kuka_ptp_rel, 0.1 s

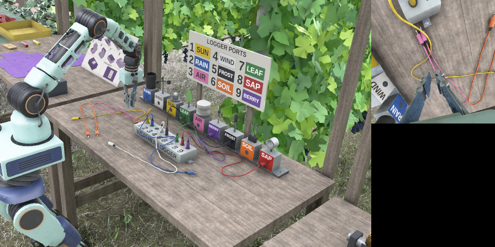R joints -5 46 19 82 -10 51 121, 586 199 71, 1 10 -99, -99 12 0, 16. Torso joints 367. Base. Camera -453 -1362 922, 60 66 -45, 76 -65 5

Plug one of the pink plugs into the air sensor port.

PTP_REL {A1 -0.63, A2 1.20, A3 -0.30, A4 -0.63, A5 -0.13, A6 -0.63, A7 0.31}
